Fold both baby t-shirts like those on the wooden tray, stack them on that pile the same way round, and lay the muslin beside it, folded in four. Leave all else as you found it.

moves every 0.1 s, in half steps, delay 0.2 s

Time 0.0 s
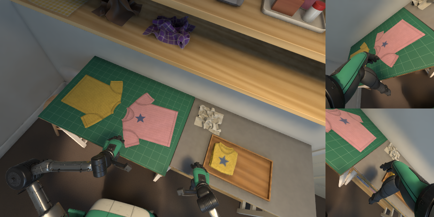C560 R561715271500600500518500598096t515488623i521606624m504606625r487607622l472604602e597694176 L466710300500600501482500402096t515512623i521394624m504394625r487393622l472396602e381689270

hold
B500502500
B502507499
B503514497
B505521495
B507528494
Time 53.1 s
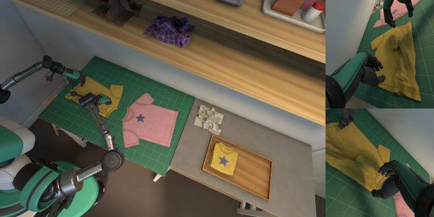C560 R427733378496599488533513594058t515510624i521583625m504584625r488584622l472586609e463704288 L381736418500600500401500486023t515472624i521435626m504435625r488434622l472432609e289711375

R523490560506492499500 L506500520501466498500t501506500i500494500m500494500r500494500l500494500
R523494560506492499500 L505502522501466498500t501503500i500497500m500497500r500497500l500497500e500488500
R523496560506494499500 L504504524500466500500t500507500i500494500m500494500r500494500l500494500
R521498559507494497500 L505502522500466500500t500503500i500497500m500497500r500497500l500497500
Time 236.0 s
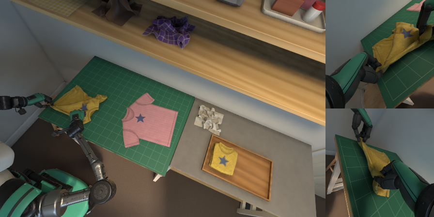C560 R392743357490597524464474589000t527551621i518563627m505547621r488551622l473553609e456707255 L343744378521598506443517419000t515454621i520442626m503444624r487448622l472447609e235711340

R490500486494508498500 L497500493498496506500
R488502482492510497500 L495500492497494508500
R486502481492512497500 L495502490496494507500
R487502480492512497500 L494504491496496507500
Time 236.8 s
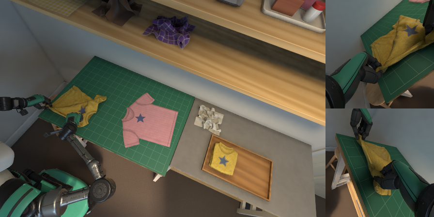C560 R389744351495598517475482595000t527551621i518563627m505547621r488551622l473553609e456705257 L341745375513599503447509416000t515454621i520442626m503444624r487448622l472447609e237710342

R494500491t492519490i502477492m500502501r500502500l499502500
Rt490500499i502487496m500507503r500505500l499505500
Rt488486503i502494498m499510504r500508500l500506500
Rt486484503i501495498m499510503l500506500
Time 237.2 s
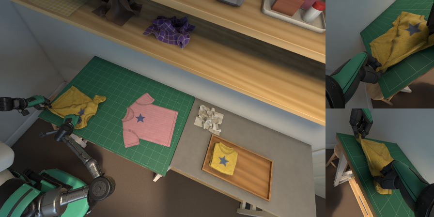C560 R387745349497599513480486597000t527551621i519563627m505547621r488551622l473553609e455704259 L341746374509600501449505414000t515454621i520442626m503444624r487448622l472447609e239709343

Rt486486502i501496498m499508502
Rt491490500i501499499m500506501r500503500l500503500
R499498497t496491500i500503500r500504500l500505500
Rt502497500i500504501l500504500
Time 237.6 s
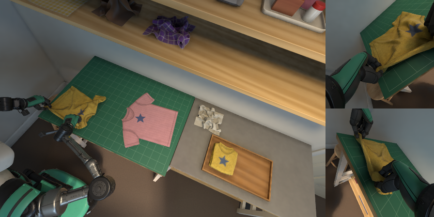C560 R387745349497599513480486597008t515535624i521558625m504559625r488559622l472560609e455704259 L341746374509600501449505414000t515454621i520442626m503444624r487448622l472447609e239709343

R501498496t504497501i500507501m500505500r500506500l500507500
R501498496t504500500m500503499r500504500l500504500
R501496496t502495500i500508500m500507500r500508500l500507500
Rt501500500i500502500m500501500r500502500l500501500
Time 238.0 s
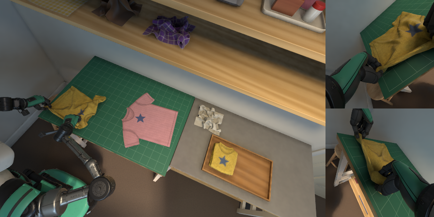C560 R387745348497599513480486597019t513528624i521562625m504563626r488563622l472566609e455704258 L341746374509600501449505414000t515454621i520442626m503444624r487448622l472447609e239709343

R501498496t500494500i500506500m500506500r500506500l500506500
R501498496t500498500i500502500m500502500r500502500l500502500
R501498496t500493500i500507500m500507500r500507500l500507500
R501498496t500498500i500501500m500501500r500501500l500501500
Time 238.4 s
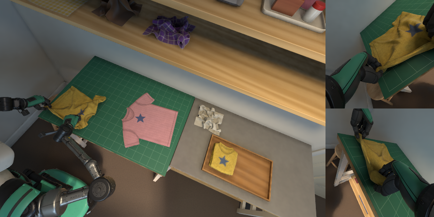C560 R387744348497599513480486597028t515526625i521568626m504568625r488569622l473571609e455704258 L341746374509600501449505414000t515454621i520442626m503444624r487448622l472447609e239709343

R501498496t500494500i500506500m500506500r500506500l500506500
R499498497t500491500i500508500m500508500r500508500l500508500
R499498497t500492500
R499498497
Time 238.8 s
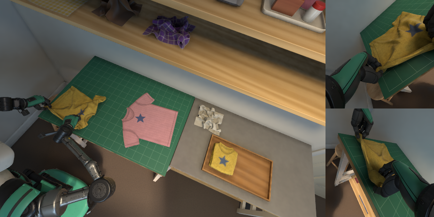C560 R387744347497599513480486597038t515520624i521573626m504573625r487574622l473576609e456704257 L341746374509600501449505414000t515454621i520442626m503444624r487448622l472447609e239709343

R499498497
R499496497
R501484498498502499500
R503472499498504499500e497480501
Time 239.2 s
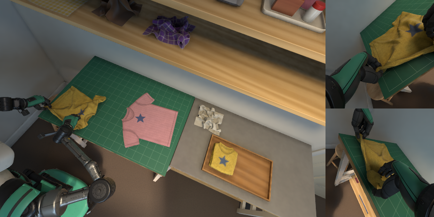C560 R387744346497599513480486597053t515513624i521581626m504581625r487582622l473584609e456704257 L341746374509600501449505414000t515454621i520442626m503444624r487448622l472447609e239709343

R506460499496508499500
R510456499494510498500
R514456500494512498500
R518458502493512500500
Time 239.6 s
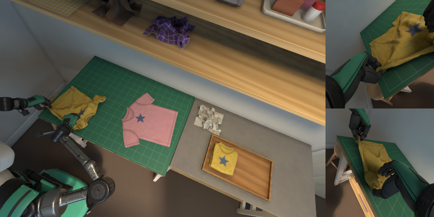C560 R388738346498599512483488598053t515513624i521581626m504581625r487582622l473584609e455701257 L341746374509600501449505414000t515454621i520442626m503444624r487448622l472447609e239709343

R524460506491514499500
R531462511491516499500
R537470512493516500500
R541476514493514500500
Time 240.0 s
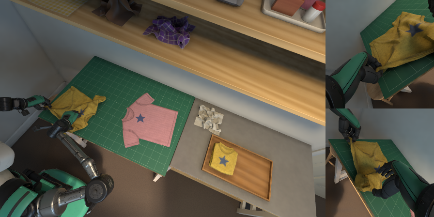C560 R392730346499600506492494599053t515513624i521581626m504581625r487582622l473584609e454697258 L341746374509600501449505414000t515454621i520442626m503444624r487448622l472447609e239709343

R540480516494512498500
R532486513496512499500
R519492508
R508498503498502499500
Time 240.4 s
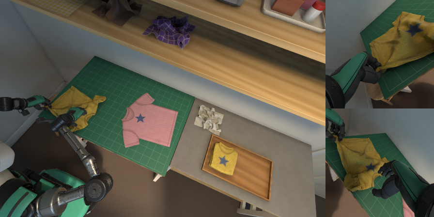C560 R400724349500600501502499600053t515513624i521581626m504581625r487582622l473584609e453696259 L341746374509600501449505414000t515454621i520442626m503444624r487448622l472447609e239709343

hold
R498500499
Rt500504500i500497500m500497500r500497500l500498500
R496502499500504500500t500506500i500498500m500499500r500496500l500496500 L498498499t502490496i500513495m501503498r500498500l500498500
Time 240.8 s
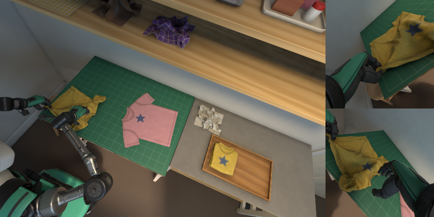C560 R402723350500600500505500600053t515513624i521581626m504581625r487582622l473584609e453695260 L341746374509600501449505414000t515454621i520442626m503444624r487448622l472447609e239709343

R494506501500506500500t501517498i500492499m500496499 L498498496502498501500t500502501i501505498m501499500r500494500l500494500
R494510501500508500500t500502500i500498500m500499500 L499500494t500514504i501496500m500493501r501492499l500489500
R492514502500508500500t501511498i500493499m500495499e498494503 L499500494503498499500t499513504i500498500m500496501r500493500l500494500
R490516501500508500500t499493501i500502501m500499501 L497500493504498501500t500518503i500491500m500492501r500491500l500492500
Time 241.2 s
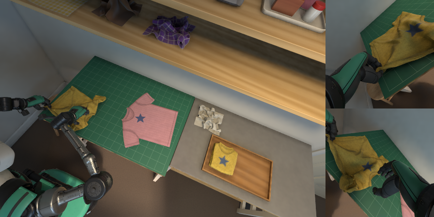C560 R402724350500600500507500600044t515520624i521578625m504579625r487578622l473580609e453695261 L340746374509600501449506414000t516454621i521442626m504444624r487446622l472444609e239709343

R492514502503510499500i500502500 L495500492503498502500t500505501i500498500m500499500r500496500l500498500
R492516502501510498500 L497500493503498502500t500507500i500494500m500494500r500493500l500493500
R492518502500510500500i500501500 L499500494t500500499i500499500m500499500r500498500l500498500
R492518502500510500500 L498500496502498501500t500506499i500494500m500493500r500493500l500493500
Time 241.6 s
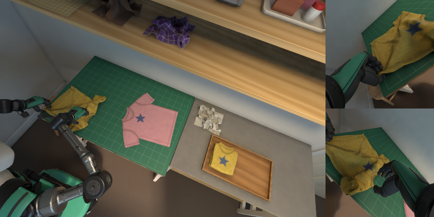C560 R400727351500600500514500599041t515520624i521576626m504577625r487578622l473580609e452694262 L340746373508600504450507414020t515471625i521436625m504436626r488437622l472435609e238709343

R492520502500510500500 L498498496502498501500t500501500i500499500m500499500r500499500l500499500
R492520502500510500500 L497490493501498503500t500506500i500494500m500494500r500494500l500494500
R492522502500510500500 L498482492499496504500t500502500i500498500m500498500r500498500l500498500e507484504
R493520500500508500500 L499474490498496506500t500506500i500494500m500494500r500494500l500494500
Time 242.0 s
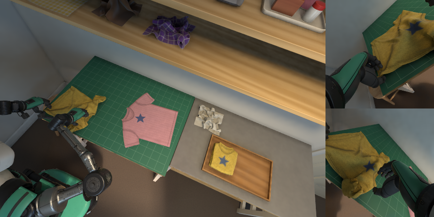C560 R398731351500600500521500598045t514517625i521577626m504577626r487578622l473580609e451695264 L339746372507600506451508413028t515474624i521432625m504432625r488431622l472429609e239709343

R496520499500508500500 L500472493496496507500t500502500i500498500m500498500r500499500l500498500
R496520499500508500500 L502472497496496507500t500506500i500494500m500494500r500494500l500494500
R496520499500506500500e498498506 L506472499497496505500t500502500i500498500m500498500r500498500l500498500
R497520501500506500500e498496506 L512474503496498502500t500506500i500494500m500494500r500494500l500494500
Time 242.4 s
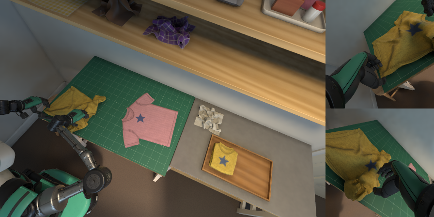C560 R397736351500600500528500596044t514517625i521577626m504577626r487578622l473580609e451696266 L339741370503600504454505412037t515479624i521427625m504427625r488427622l472425609e241706344

R497516501500506500500 L516476508496498502500t500502500i500499500m500498500r500498500l500498500
R497518501500504500500 L522482514496498502500t500506500i500495500m500495500r500495500l500495500
R497514501500504500500 L524484518t500502500i500498500m500499500r500498500l500499500
R498514499 L523488520t500505500i500495500m500496500r500496500l500496500
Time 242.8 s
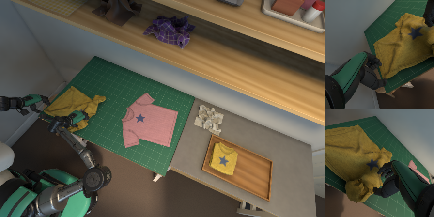C560 R396740352500600500532500595044t514517625i521577626m504577626r487578622l473580609e450695268 L341736371501600501456502410047t515484624i521422625m504422626r487422622l472420610e245703346

R498510499 L518490516500500500500t500503500i500497500
L511496509
hold
L501500498
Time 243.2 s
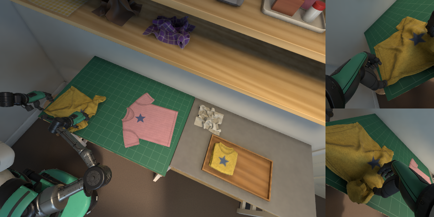C560 R396743352500600500534500594045t514517625i521577626m504577626r487578622l473580609e450696269 L346733375500600500456500410055t515488624i521418625m504419626r487418622l472416610e251702349

hold
Rt501498500i500501500m500501500r500501500l500501500 L500500500
R500502500 L502506504
L505514510
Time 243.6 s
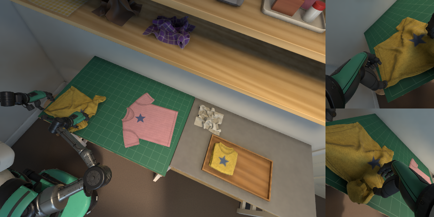C560 R396743352500600500534500594045t514517625i521577626m504577626r487578622l473580609e450697269 L346733375500600500456500410056t515489624i521418625m504418626r487418622l472415610e251702349

R499504502500502500500 L508522513
R499506502 L508526513
R497506501 L506530513
R497506501 L506530513
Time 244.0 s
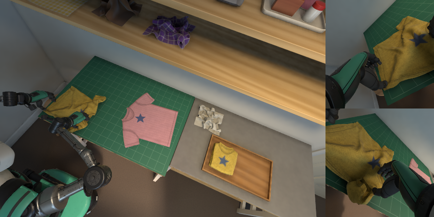C560 R396744352500600500534500594047t515516625i521578626m504578626r487579622l473581609e450697269 L347736377500600500456500410056t515489624i521418625m504418626r487418622l472415610e252703350

R497506501 L506530509
R499506502 L504530505e502506501
R499504502 L501526503e498502499
R497502501 L499520502
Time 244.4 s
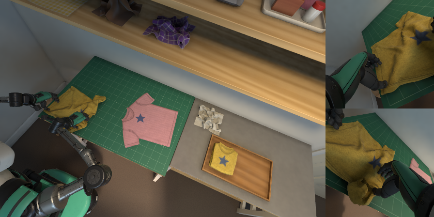C560 R395745352500600500535500594047t515516625i521578626m504578626r487579622l473581609e450697270 L349743379500600500456500410056t515489624i521418625m504418626r487418622l472415610e253705351

L500512500
hold
L500500500
hold
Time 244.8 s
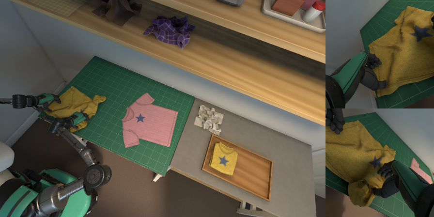C560 R395746352500600500535500594047t515516625i521578626m504578626r487579622l473581609e450697270 L349747380500600500456500410056t515489624i521418625m504418626r487418622l472415610e253706351

hold
R500502500 L500502500
R500504500 L500504500
R500506500 L500504500
R500506500 L498504499
R500506500 L498504499
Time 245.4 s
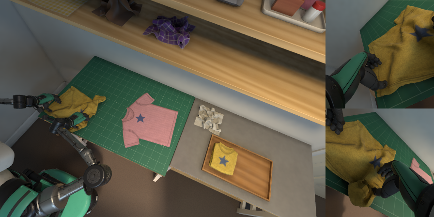C560 R395747353500600500535500594047t515516625i521578626m504578626r487579622l473581609e450697270 L349748380500600500456500410056t515489624i521418625m504418625r487418622l472415610e253706351

R500506500500500500500 L500504500
Rt500501500
Ri500499500r500497500l500498500 L500506500t500498500i500502500m500502500r500502500l500501500
R499506497t500507499i500497499m500498499r500493500l500493500 L499506497t501493500i500503500r500506500l500506500
Rt501513498i500494499m500497499 L498504496497500501500t501485499i499507500m500504500
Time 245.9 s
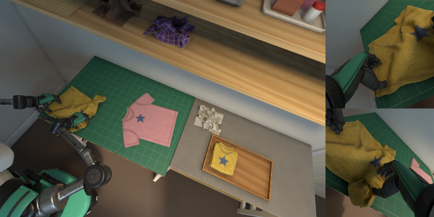C560 R395747353500600500535499594047t515515625i521578626m504577625r487579622l473581609e450698270 L349748380500600501456501410056t515489624i521418625m504418625r487418622l472415610e253707351

R499506497t501521496i499490498m500494499 L498504496t502477496i499511499m500506499
R499504497t502524494i499487498m500493499r500498500l500498500 L498504496t502475495i499514498m500509499r500503500l500503500
R499504494t501519495i499488498m501492499r500497500l500497500 L496504495i500513498m500509499r500506500l500506500
Rt501509498i500491499m500494500r500495500l500495500 L497504493t500495499i500508499m500507500r500507500l500507500
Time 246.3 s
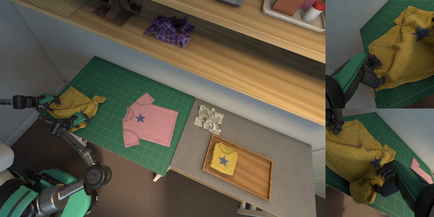C560 R395747352500600500535500594026t516530622i521571624m504573624r487572622l473574609e450698270 L349748379500600500456500410033t516471622i521425625m504422625r487423622l472421610e252707351

R499502494t500500501i500496500m500496500r500493500l500493500 L497504493t499503502i500503500m500505500r500508500l500508500
R499504494t499495503i500499501m500498501 L497504493t499506503
R499504494t499493503i500502501m500500501r500498500l500498500 L497504493t499507503i500499501m500501501r500502500l500502500
R499504494t499489503i501504501m500501501r500502500l500502500 L497504493t499509502i500498501m500499501r500498500l500498500
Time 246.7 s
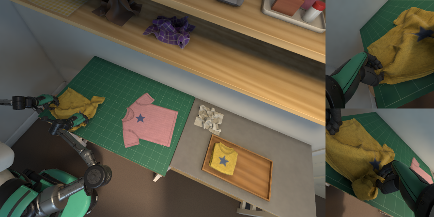C560 R395747351500600500535500594007t517542620i520562623m504566623r487566622l473568609e450698270 L348748378500600500456500410016t516463621i520434624m504431624r487432622l472430610e252707350

R499506494t499488503i501505501m500502501r500504500l500504500 Lt499511502i501497501r500496500l500496500
R499506494i501502501m500500501r500501500l500501500 L499506494t499507502i501499501m500501501r500499500l500499500
R498506496t499495502i500503501m500502501r500498500l500498500 L497506493t500505501m500502501
R498506496t500504500i500499500m500499500r500496500l500496500 L497506493t500501500i500502500r500503500l500503500
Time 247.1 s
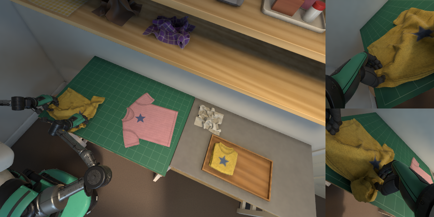C560 R394747350500600501535499594019t515532623i521565624m504567624r487567622l473569609e450698269 L348748378500600501456501410027t515473624i521431625m504430625r487430622l472428610e251707350

R499508494t501513496i500494498m500497499 L497506493t500495499r500505500l500505500
R499506494t502521492i500489497m500494498r500498500l500498500 L497506493t501486497i499507498m500503499r500505500
R499506494t502520492i499489497m500494498r500498500l500498500 L497506493t502478493i499511497m500505498
Rt502512495 L497506493t502478492i500512497m500506498l500502499
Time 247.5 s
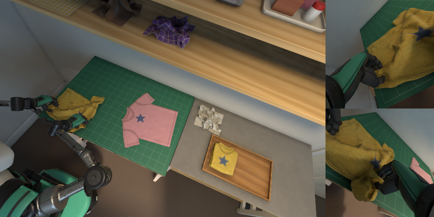C560 R394747350500600501535499594011t515538622i521563624m504566624r487564622l473566609e450698269 L347748377500600501456501410025t515472624i521432625m504431625r487434622l472432610e251707350

R499504494m500497500r500498500l500498500 L497504493t502485494i500509498m500505499r500501500l500502499
R497504493t502510496i500492498m500497500r500498500 L499502494i500508498r500502500l500502500
Ri500491498m500497500l499498500 L499504494t501492497i500509497m500503499l500502500
R499506494m500496499r500498500 L497504493t501491497i500510497m500504499r500503500l500503500
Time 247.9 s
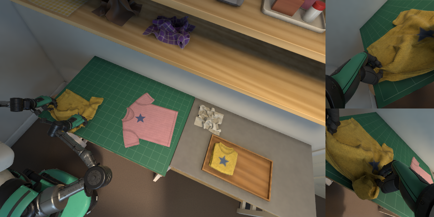C560 R394747349500600501535499594001t516545619i520561624m504562623r487562622l473564609e451698269 L347748376500600500456500410002t516454619i521438624m504437624r487437622l472435609e250707350

R499506494t502511496i500490497r500498500l500498500 L497504493
R497506493t502512495i500489497m500496499l500498500 L497504493i499511497r500502500l500502500
L499506494t501490496m500504499r500502500l500502500
Rm501495499r500499500 L499506494
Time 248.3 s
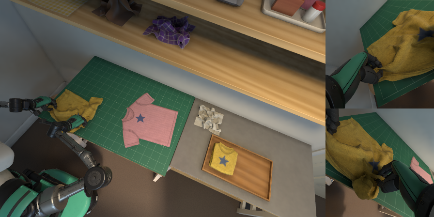C560 R394747348500600501535499594001t516545620i521561624m504562624r487559622l472562609e451698268 L347748375500600500456500410000t516453619i521438624m504438624r487440622l472438609e250707350

Rl500499500 Li499512496
Rt501513494i499488496r500498500 Lm501505499r500501500l500501500
Rm500495498l500499500 L498504499t501489495i500513496
Lr500501500
R499506497 L498506499r500501500l500501500
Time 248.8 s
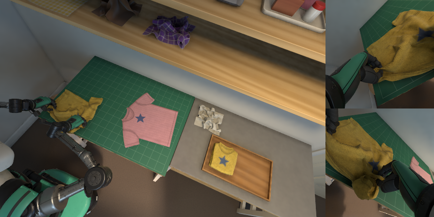C560 R394747348500600501535499594001t516545620i521561625m505561624r487558622l472560609e451698268 L346748374501600500456501410000t516453620i520438625m504439624r488442622l472440609e250707349

Li499513496m500505498r500501500
Lt501488495
R498506499 Lr500501500
Li499514495m500505498l500501500
hold
R501504498 L501504498m500506498
R507494497500500500500 L501496498t501487494
R514482497 L500484500500500500500
